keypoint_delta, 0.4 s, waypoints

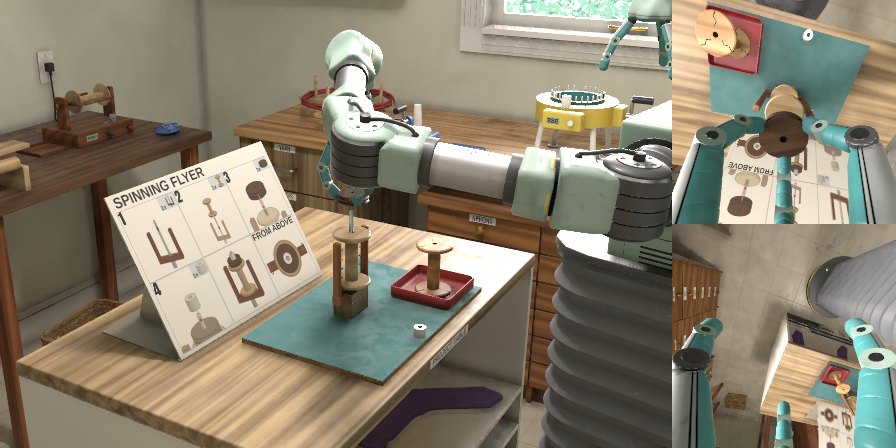R 619 332 1744, 0 100 0, -67 0 -75, 142, tips 0 -82 147, 71 41 147, -71 41 147. L 29 501 1463, 0 100 0, 20 0 -98, 47, tips 0 31 145, 27 -16 145, -27 -16 145. Base. Camera 745, 0 36 93, 100 0 0

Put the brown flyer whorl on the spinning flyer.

R500500500 L498506501496501514502501485t500469485i462523474m539523474 B500500500
